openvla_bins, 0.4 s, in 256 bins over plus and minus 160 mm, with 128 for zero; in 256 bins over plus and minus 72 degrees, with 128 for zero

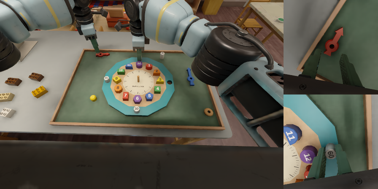R -11 -191 539, 0 49 87, 2 -87 49, 20. L -232 -244 554, -1 50 87, 34 82 -47, 38. Base. Head 1 60. Camera 421, 0 -50 -87

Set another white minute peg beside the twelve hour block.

128 129 131 128 128 128 75 128 128 128 128 128 128 88 128 128 128 128 128
